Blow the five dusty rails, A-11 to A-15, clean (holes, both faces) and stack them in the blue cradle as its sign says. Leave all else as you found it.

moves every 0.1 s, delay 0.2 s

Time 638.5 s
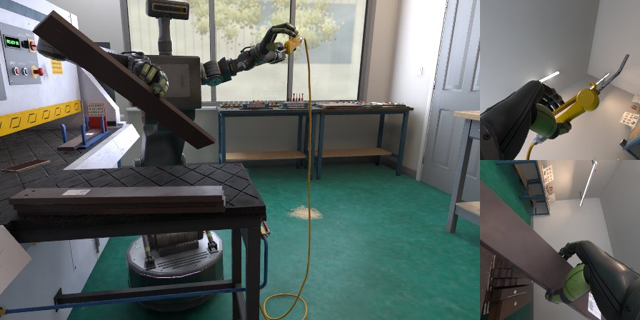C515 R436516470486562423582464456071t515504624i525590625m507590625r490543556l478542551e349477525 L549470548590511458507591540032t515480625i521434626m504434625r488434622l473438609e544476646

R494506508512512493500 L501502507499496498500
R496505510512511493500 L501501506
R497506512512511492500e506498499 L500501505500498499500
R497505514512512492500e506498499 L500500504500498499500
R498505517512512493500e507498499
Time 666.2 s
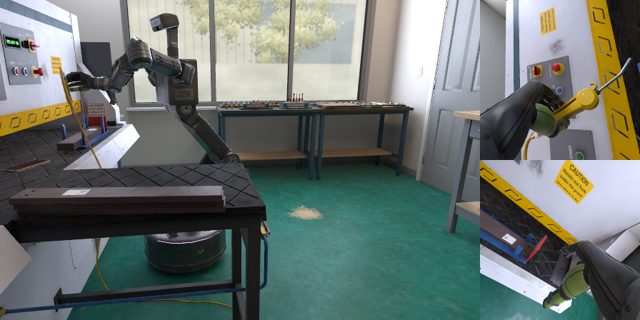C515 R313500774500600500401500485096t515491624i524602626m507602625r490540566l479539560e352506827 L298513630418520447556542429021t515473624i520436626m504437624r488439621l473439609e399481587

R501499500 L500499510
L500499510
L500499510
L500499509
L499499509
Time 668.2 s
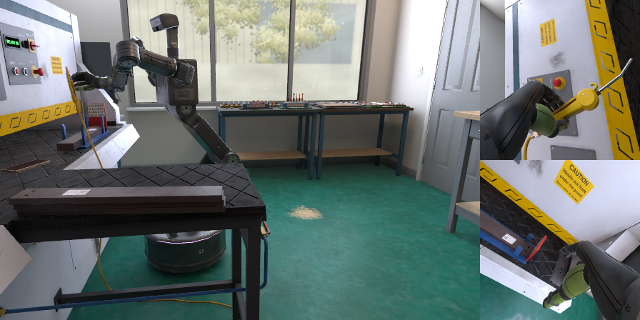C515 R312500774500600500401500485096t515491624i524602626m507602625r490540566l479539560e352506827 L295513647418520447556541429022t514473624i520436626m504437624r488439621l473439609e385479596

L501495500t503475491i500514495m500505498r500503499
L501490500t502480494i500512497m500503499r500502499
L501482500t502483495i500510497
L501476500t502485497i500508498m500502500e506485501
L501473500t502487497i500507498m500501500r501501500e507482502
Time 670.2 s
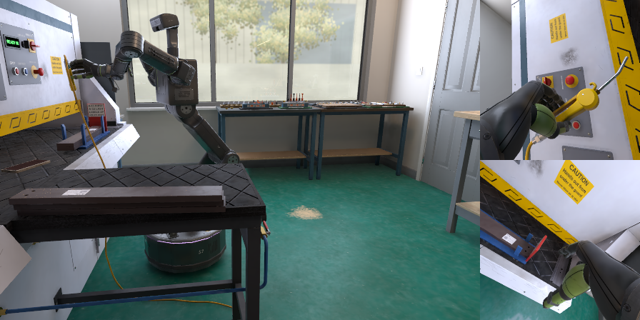C515 R312500774500600500401500485096t515491624i524602626m507602625r490540566l479539560e352506827 L295498647418520447556542429029t516479625i521435626m503435625r488437622l473439609e390470596

Lt498487497
L501499499
hold
hold
hold
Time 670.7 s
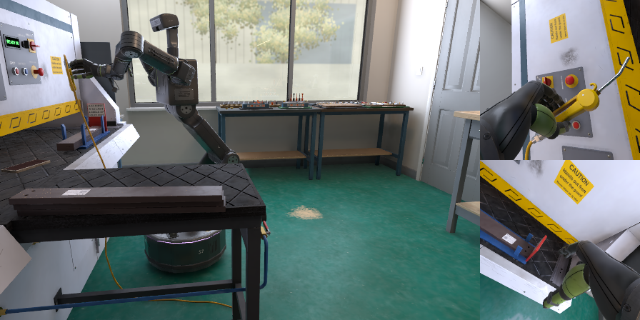C515 R312500774500600500401500485096t515491624i524602626m507602625r490540566l479539560e352506827 L295498647418520447556542429029t515479625i521435626m503435625r488436622l473439609e390470596

L504497496500499501500
L507495490501497503500
L513492481502494505500
L518490472504492507500e516505488
L522487465505490509500e521505486
L524486461505489510500e524507485
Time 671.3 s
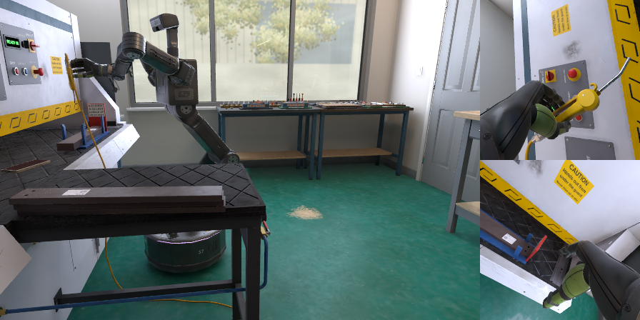C515 R312500774500600500401500485096t515491624i524602626m507602625r490540566l479539560e352506827 L300496639421516441559549435029t515479625i521435626m503435625r488436622l473439609e394472592

R501500498 L525485459505488510500e525509486
R500501494 L524485459505488510500e525509487
R498503484500498500500 L524485460505488511500e525508488
R497506474500497500500 L523486461505488510500e523510490
R495510463500496500500 L522486462505489510500e524507491
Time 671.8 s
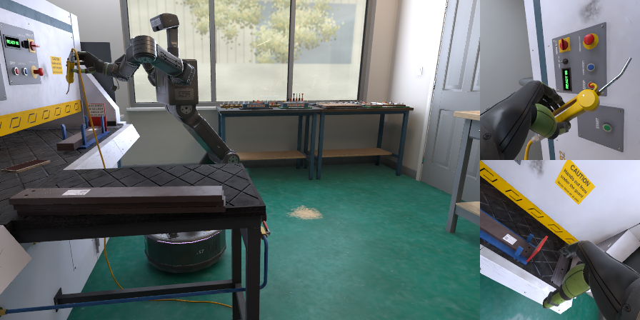C515 R312501771500600500401500484096t515491624i524602626m507602625r490540566l479539560e351505827 L313488617433509427560565453029t515479625i521435626m503435625r488436622l473439609e408476584

R494512456500495500500 L522486462505489510500
R493513452500494500500 L522486463505489509500
R493513451499494500500 L521487463505489509500
R493513452499494500500 L521486463505489509500e521505496
R493513452500494501500 L521487464505489509500e518503498
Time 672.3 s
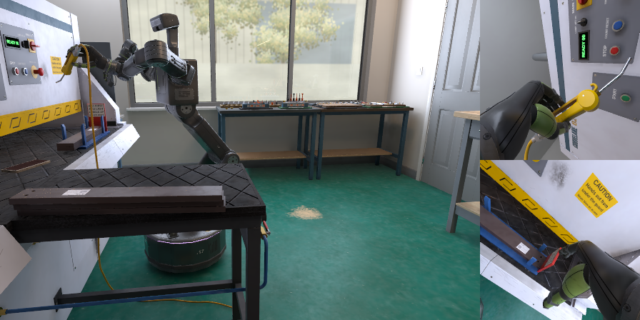C515 R308507747500600500403500475096t515491624i524602626m507602625r490540566l479539560e338495821 L325481596447507415555579472029t515479625i521435626m503435625r488436622l473439609e421481580

R492513452500494501500 L521486464504489510500e517505498
R493513453499494500500 L521486464504489509500e518504498
R494512457499494500500 L519487468504491508500
R495510463499495501500 L517488473504492507500
R496506475499497501500 L512492482503494505500
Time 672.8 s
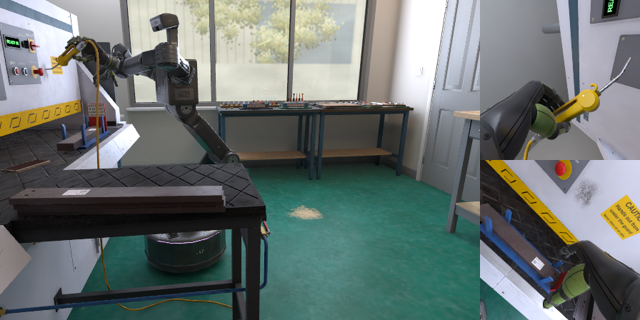C515 R304515722500600501407501464096t515491624i524602626m507602625r490540566l479539560e321486805 L337475576463507407544589489029t514479625i521435626m503435625r488436622l473439609e431483579

R498504486499498500500 L508494489501496504500
R499501495 L504496496500498502500
hold
Lt501486498i500505499
hold
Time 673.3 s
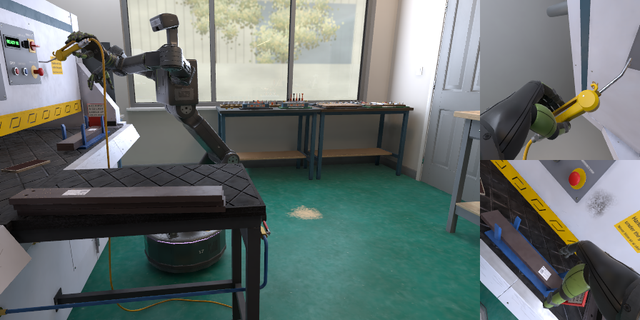C515 R302517714500600500408500460096t515491624i524602626m507602625r490540566l479539560e316485799 L340473570469508405540592495029t514479625i521435626m503435625r488436622l473439609e434485579

R501499501
hold
R501499502 L501498502
L500498503
hold
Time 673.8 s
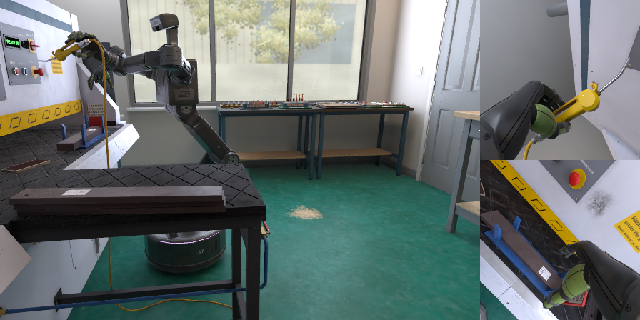C515 R302517714500600500408500460096t515491624i524602626m507602625r490540566l479539560e316485799 L340473570469508405540592495030t515480625i521435626m503435625r488436622l473439609e434485579

hold
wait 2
B501500502
B502501506
B505502513
L501499500 B508503520
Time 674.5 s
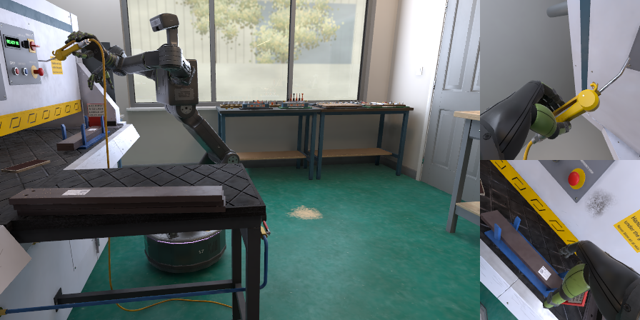C515 R302517714500600499408500460096t515491624i524602626m507602625r490540566l479539560e315485798 L340473570469508405540592495030t515480625i521435626m503435625r488436622l473439609e434484579

B511503528
B513504534
B515505541
B517506546
B519507553
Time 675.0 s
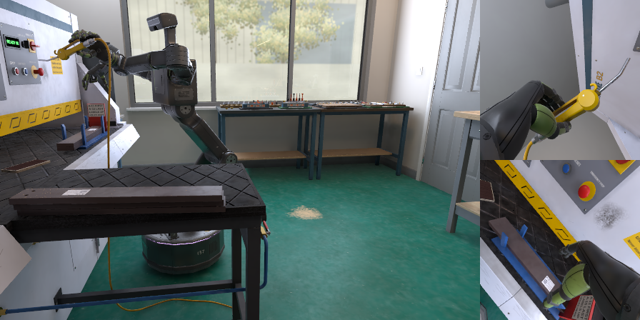C515 R298517699500600499413500451096t515491624i524602626m507602625r490540566l479539560e302485782 L351473559478508403540592499030t515480625i521435626m503435625r488436622l473439609e444484577

B521508558
B523509563
B525510568
B527510572
B528511575
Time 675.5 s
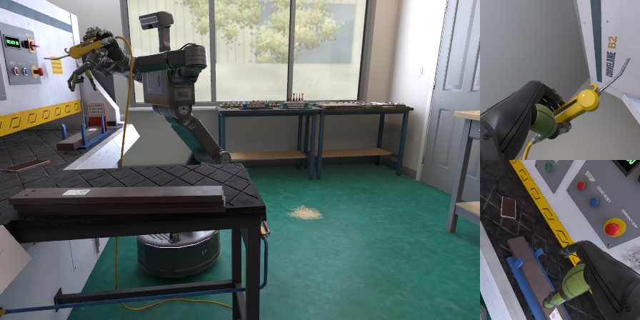C515 R296517665500600500425500434096t515491624i524602626m507602625r490540566l479539560e281485745 L377473540500508400540592507030t515480625i521435626m503435625r488436622l473439609e465484577

B528511578
B529512580
B530512583
B531513584
B531512584
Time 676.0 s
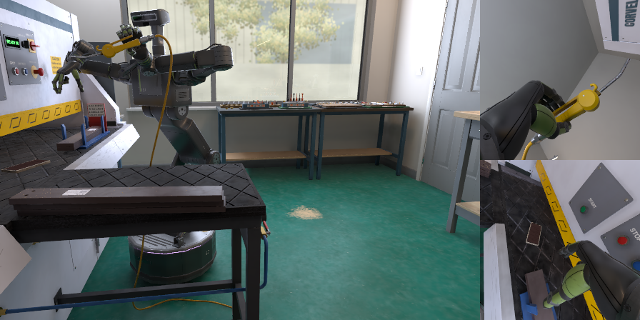C515 R304517619500600500447500415096t515491624i524602626m507602625r490540566l479539560e267485691 L417473523528508404536592518030t515480625i521435626m503435625r488436622l473439609e492484584

B531512585
B531512585
B530512583
B530512582
Lt499486497r500502499 B529512579
